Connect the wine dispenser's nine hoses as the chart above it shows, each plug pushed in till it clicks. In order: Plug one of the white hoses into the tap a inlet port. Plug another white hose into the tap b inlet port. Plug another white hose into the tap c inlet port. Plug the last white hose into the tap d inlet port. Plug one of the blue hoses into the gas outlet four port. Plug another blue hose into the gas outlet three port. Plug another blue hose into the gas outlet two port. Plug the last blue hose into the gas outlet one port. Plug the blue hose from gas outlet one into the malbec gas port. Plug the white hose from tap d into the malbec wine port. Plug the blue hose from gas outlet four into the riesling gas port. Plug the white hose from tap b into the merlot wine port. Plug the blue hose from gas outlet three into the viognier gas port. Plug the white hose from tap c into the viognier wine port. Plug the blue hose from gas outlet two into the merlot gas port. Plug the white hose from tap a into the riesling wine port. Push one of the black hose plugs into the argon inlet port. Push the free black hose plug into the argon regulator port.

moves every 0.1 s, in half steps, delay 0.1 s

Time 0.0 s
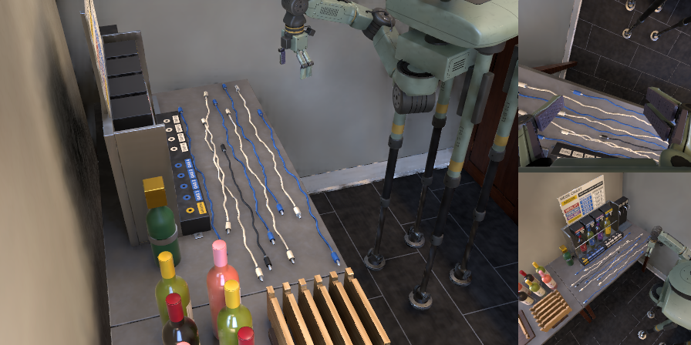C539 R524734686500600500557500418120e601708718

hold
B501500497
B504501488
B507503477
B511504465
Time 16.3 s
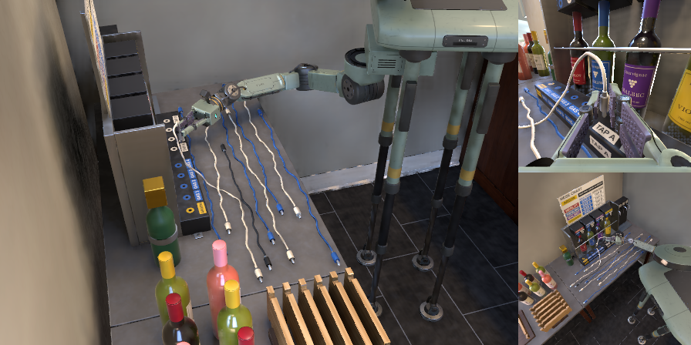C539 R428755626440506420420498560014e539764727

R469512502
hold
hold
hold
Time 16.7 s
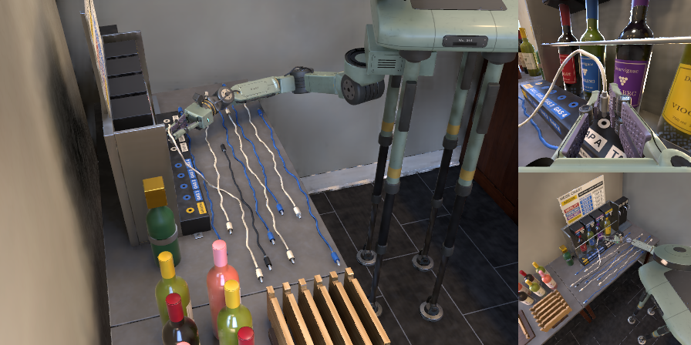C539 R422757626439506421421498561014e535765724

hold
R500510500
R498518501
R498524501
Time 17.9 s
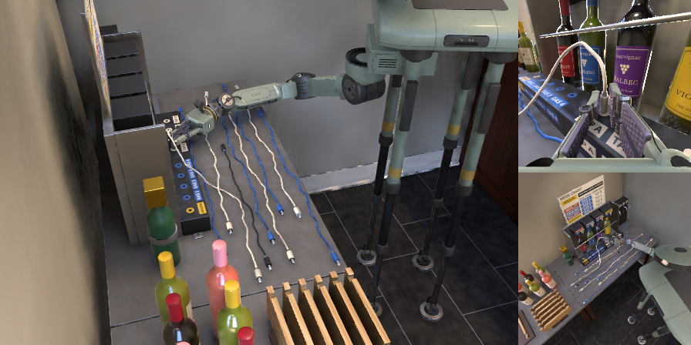C539 R422764627438506422422497562014e537771721

R497544499
R497516499506498494500
R497498499501498497500
R497494499
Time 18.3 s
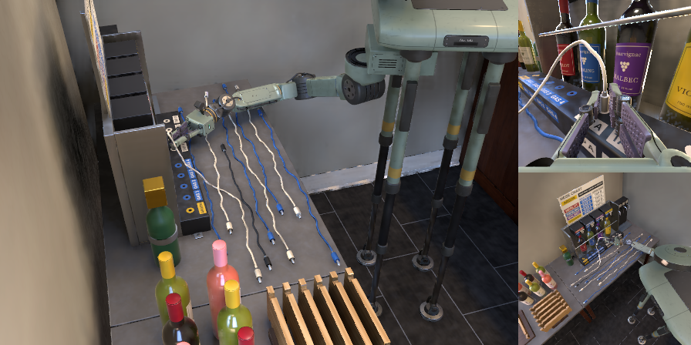C539 R422765627438506422422497562014e537771721

hold
hold
R500498500
hold
hold
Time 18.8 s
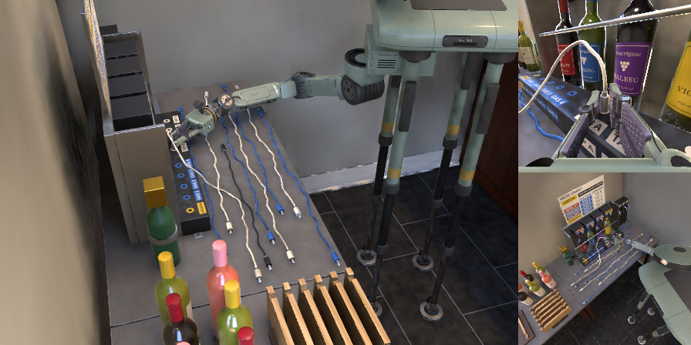C539 R422765627438507421421498562014e537770722

hold
R500500500
hold
hold
hold
R500500500500500500513
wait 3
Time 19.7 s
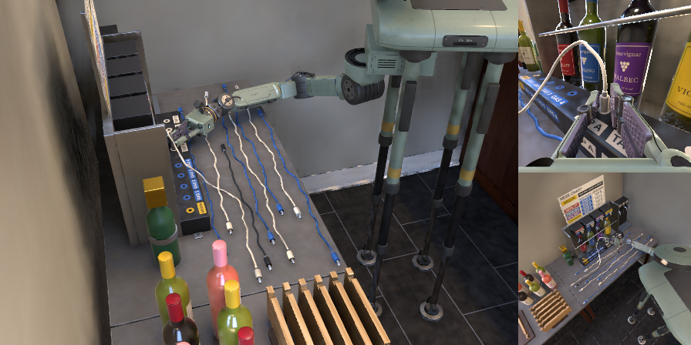C539 R422764627438507421421498562021e537770722

hold
hold
R502498503
R514494517
R527486535
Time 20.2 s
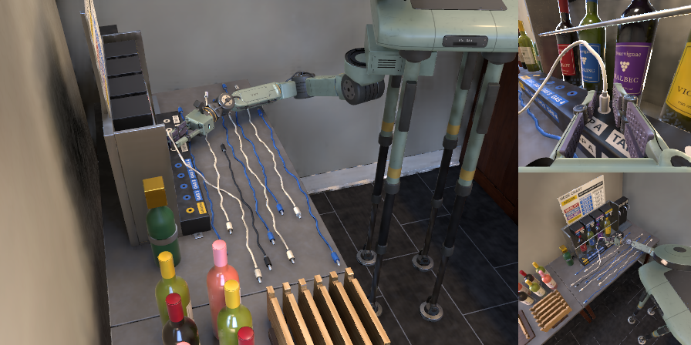C539 R422764627438507421421498562027e537770722

R540472551507494496500
R544462558517488490503
R544456562530478480500
R545456567544470473511
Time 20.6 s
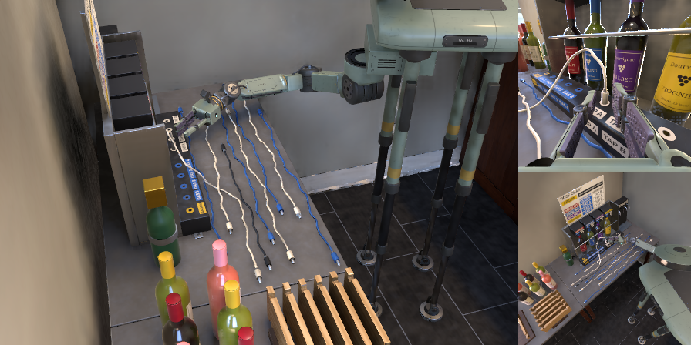C539 R430759637442513420419497559027e544764729

R546472573552464470500
R547490579554464474512
R546500584554466478500
R548502588558466481511
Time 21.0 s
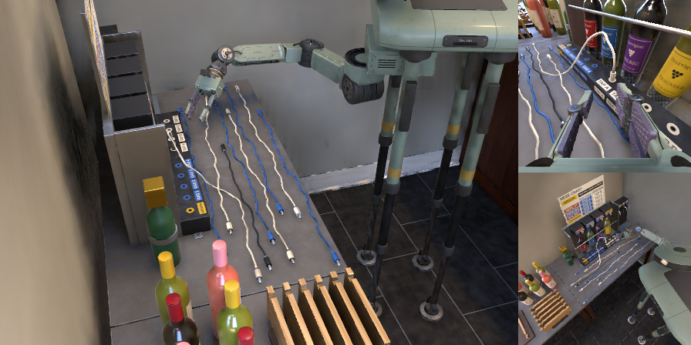C539 R440754652467551421407497537041e543739734

R547506586557464484500
R546506589559464487500
R546506589561464490500
R546506589562464495500
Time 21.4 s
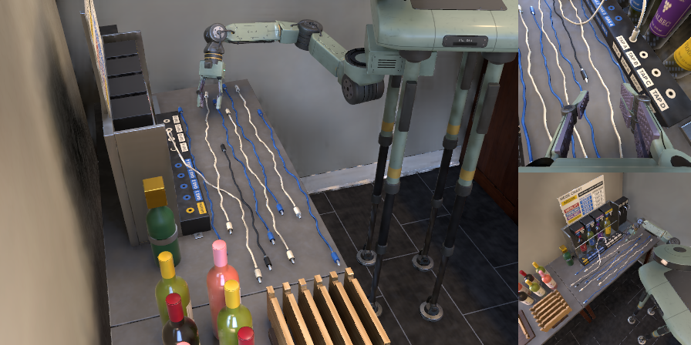C539 R451755673493585448400498509052e540716732

R544514590562464499500e515430489
R540526583559466503500e524440493
R533544571554470506500
R525556552545474507500
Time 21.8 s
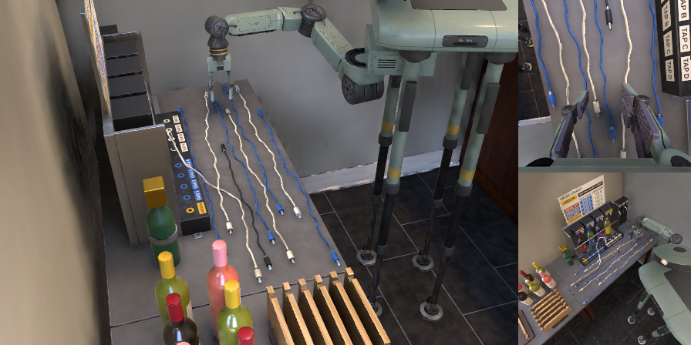C539 R459758689501599483401499486052e543706731

R514554529525484504500
R503542510
R501526502502500499500
hold
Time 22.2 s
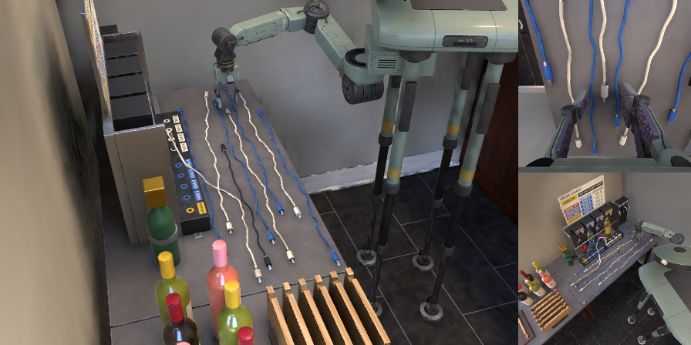C539 R463770697499600504403500474052e546705732

hold
hold
R500510500500500500469
R500522500
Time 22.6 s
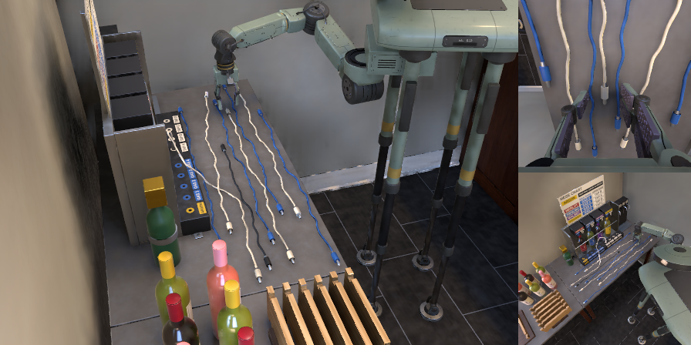C539 R463770697499600504403500474052e546705732

R500528500
R500528500
R500528500
R500528500
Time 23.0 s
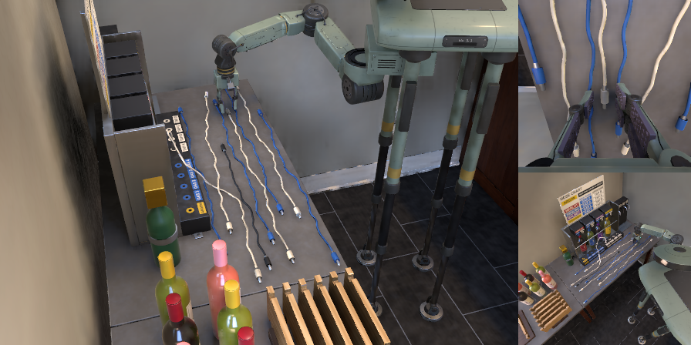C539 R463775697499600504403500474032e545708732

R500526500
R500520500
R500512500
hold
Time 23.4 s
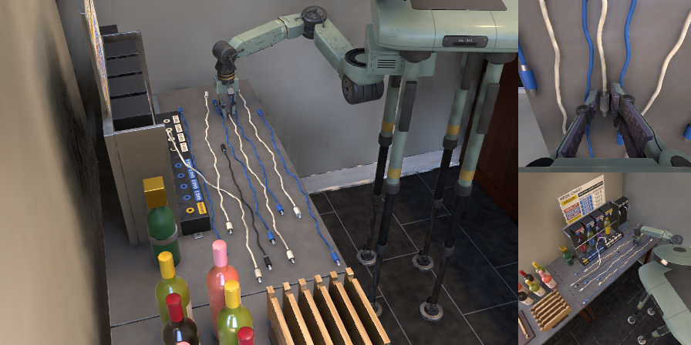C539 R463781697499600504403500475021e545710733

hold
R500500500500500500479
hold
hold
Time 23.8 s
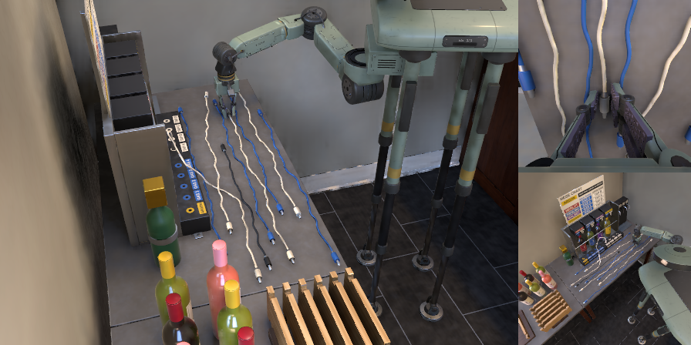C539 R463781697499600504403500474020e545711733

hold
hold
hold
hold
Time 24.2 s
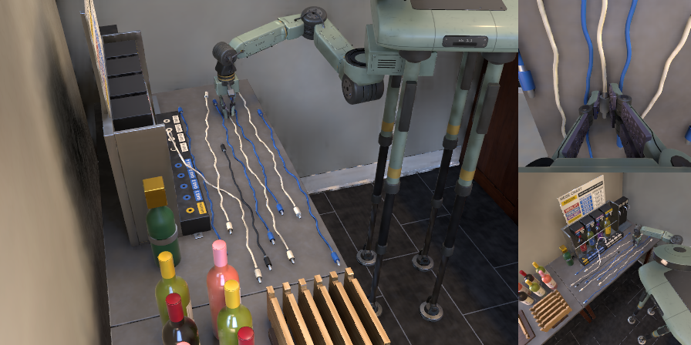C539 R463781697499600504403500475014e544711733

hold
hold
hold
R501476497
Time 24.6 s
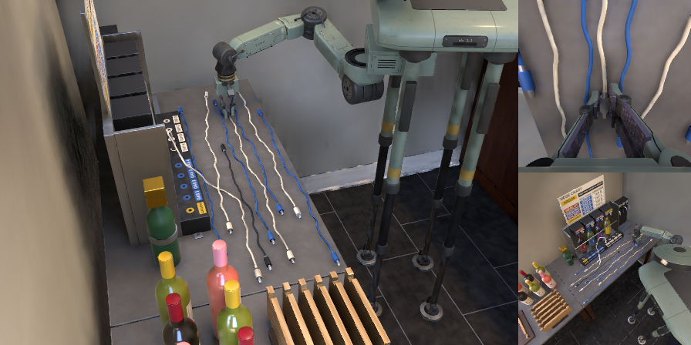C539 R463781697499600504403500475014e544711733

R501454493498500501500
R500442488485500497500
R497440486473500492500
R493442483465500490500
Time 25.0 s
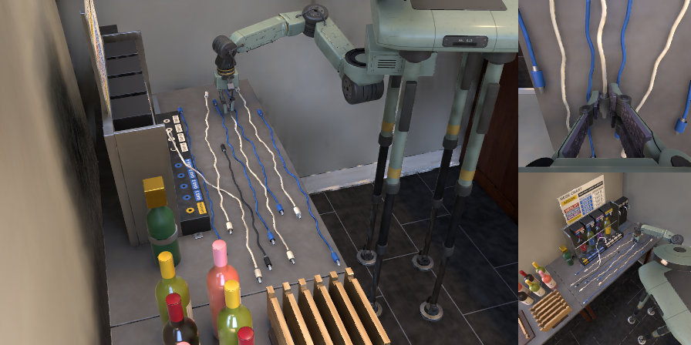C539 R463773695499600500403499474014e545708733

R491444480465500490500
R487446477465502490500
R482450476466506492500
R479454475466512492500
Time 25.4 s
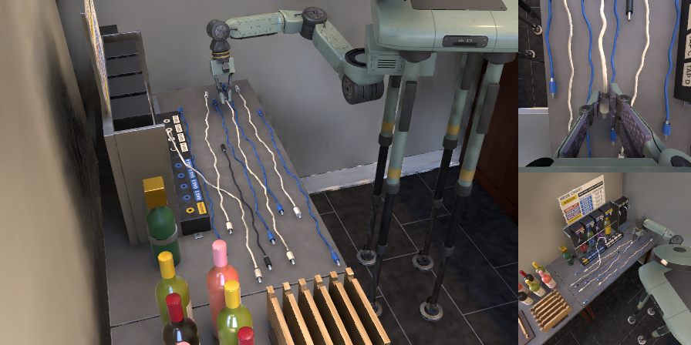C539 R460760691507596472403500476014e542712732

R476458474468518493500
R474464474469520494500
R471466473469520497500
R468470472469520497500
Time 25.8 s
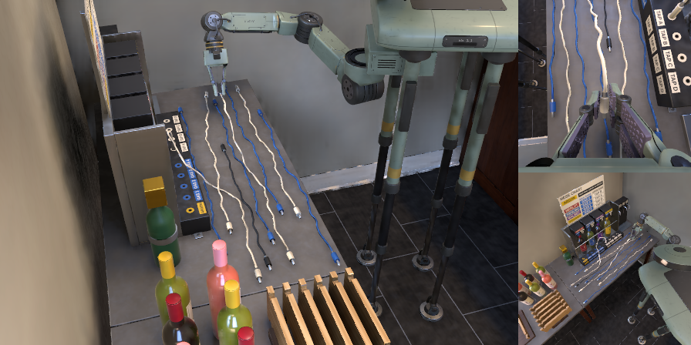C539 R456752686507587452401500486014e539715731

R467470470467522498500
R466474469468520500500
R465476467467520503500
R463478463467520503500
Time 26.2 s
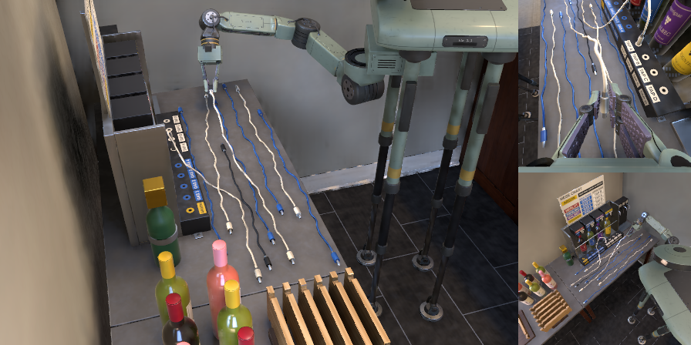C539 R449745680499573432400500501014e537721731

R466482464470520503500
R468484460468522504500
R474486458467522507500e515544510
R477492456468520509500e519548510
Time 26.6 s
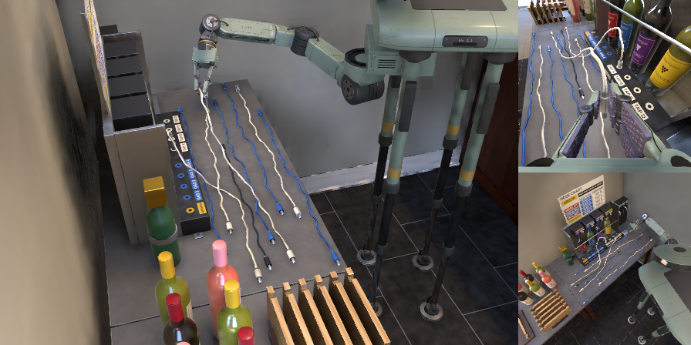C539 R441741671486556418401500516014e537729732

R480498452468520509500
R486504451468520509500
R491508452469520511500
R496514452469520511500
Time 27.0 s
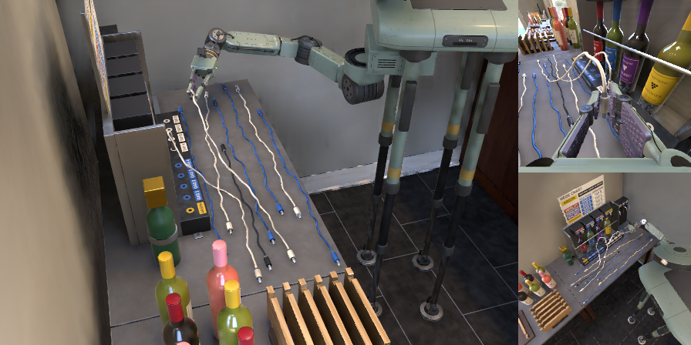C539 R437741661471535411405499531014e541741734

R501518453470520512500
R503522452473522513500
R498526448476524511500
R481536446486528508500
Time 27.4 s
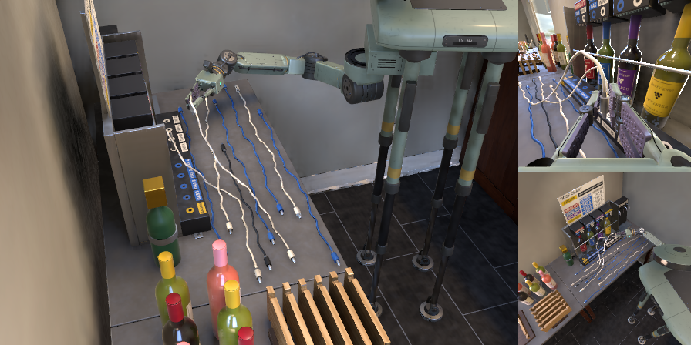C539 R437745650453510412412499547014e549762732

R464546445495534503500
R443546464500536500500
R429538488500532500500
R433528499500518500500
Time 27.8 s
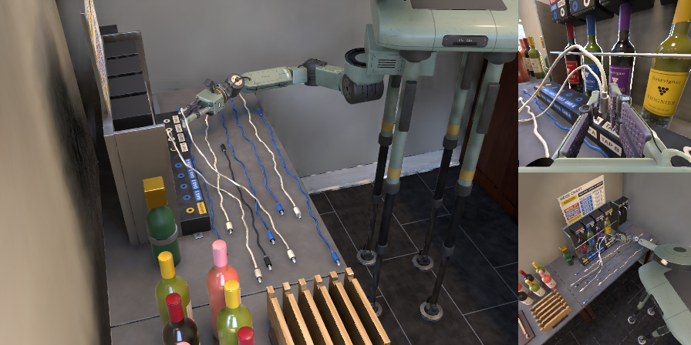C539 R429753641435505424424500565014e547760732

R447520500
R470510501502502499500
R489502501
hold
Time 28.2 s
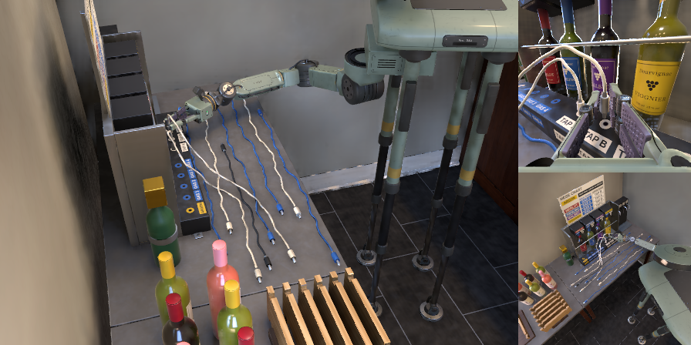C539 R418757640429505429429500571014e540759729

hold
hold
hold
hold
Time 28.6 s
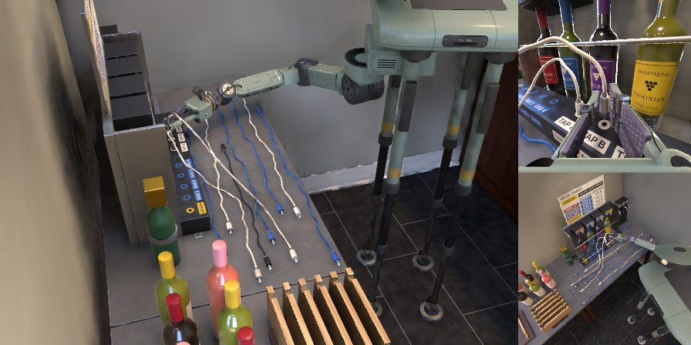C539 R418757640429505429429500571014e540759729

hold
hold
hold
hold
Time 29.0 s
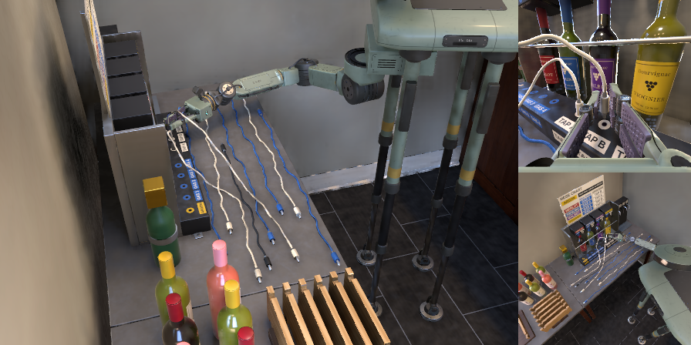C539 R418757640429505429429500571014e540759729

hold
hold
hold
hold
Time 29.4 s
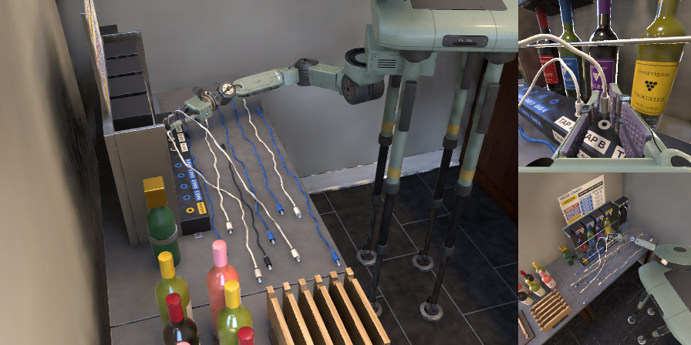C539 R418757640429505429429500571014e540759729

hold
hold
R501510502
R501518502501500502500
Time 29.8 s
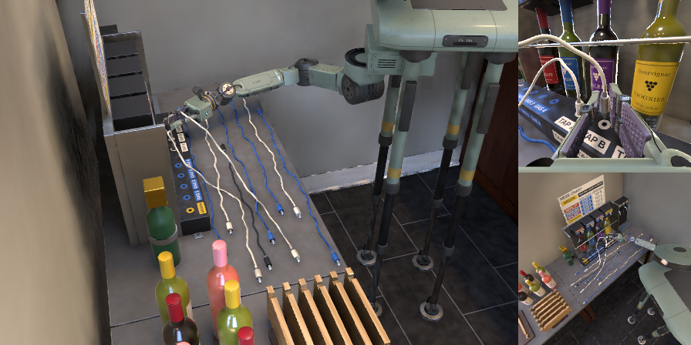C539 R418757640429505429429500571014e540760729

R500522500
R500524500
R500526500
R500528500
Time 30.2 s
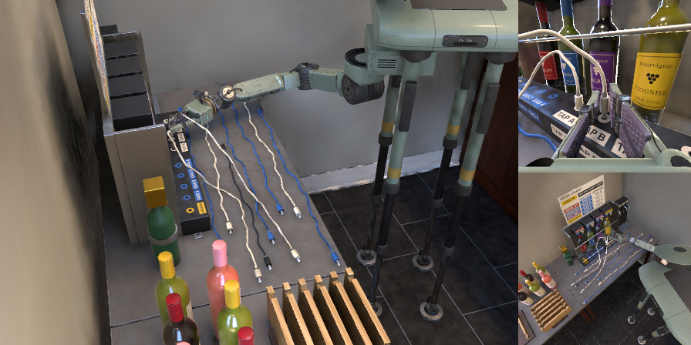C539 R418762641429504429429499571014e541766727

R500532500502500496500
R498532501506500494500
R497538499507500492500
R497542499507500492500
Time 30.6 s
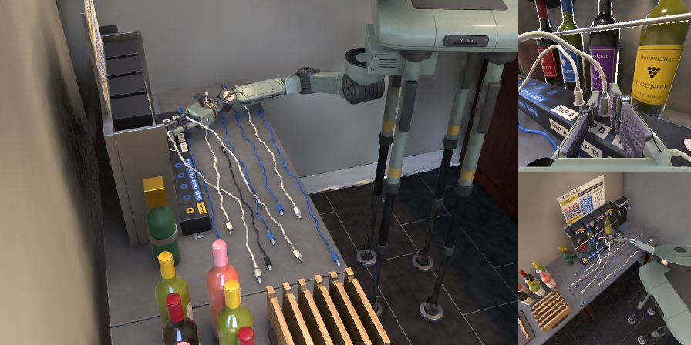C539 R418764641429504430430498571014e541767726

R500538500507500492500
R497536499
R497516499503498494500
R497498499499498498500
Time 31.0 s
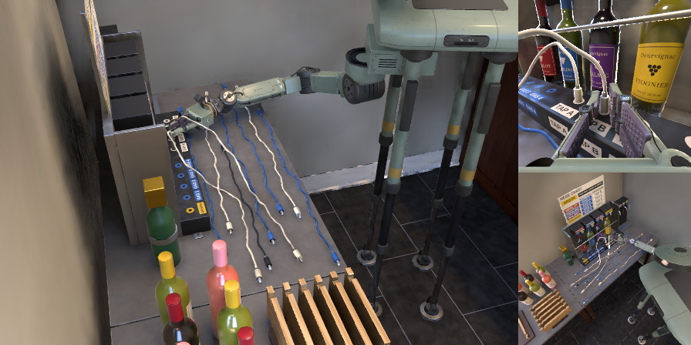C539 R418765641429504430430498571014e541767726

R500494500
R500492500
hold
hold
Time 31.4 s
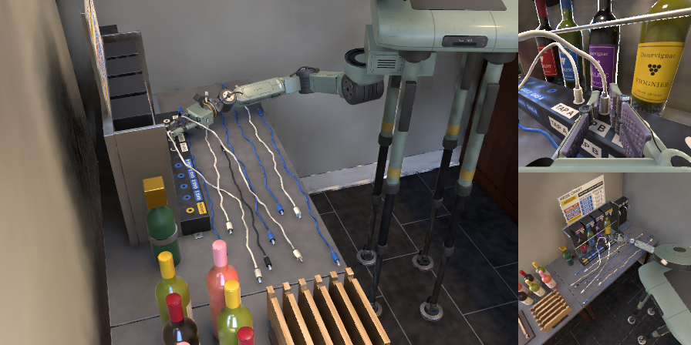C539 R418765641429505429429499571014e541767727

hold
R500498500500500500500
hold
hold
hold
